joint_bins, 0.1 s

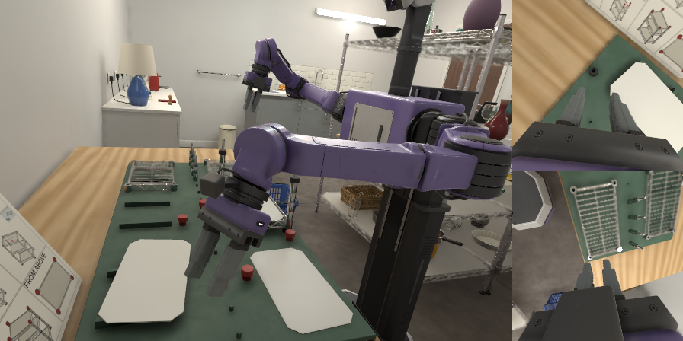R joints 116 72 93 117 -33 -128 0, 443 -296 263, 21 0 -98, 98 3 21, 20. L joints 90 55 90 72 -88 -84 -104, 675 453 106, 41 26 -87, 52 -85 0, 42. Torso joints 673. Base. Camera 728 832 407, -27 -91 -32, -96 25 10

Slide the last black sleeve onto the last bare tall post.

128 128 128 128 128 128 128 54 125 122 128 113 127 136 118 114 128 128 128 128
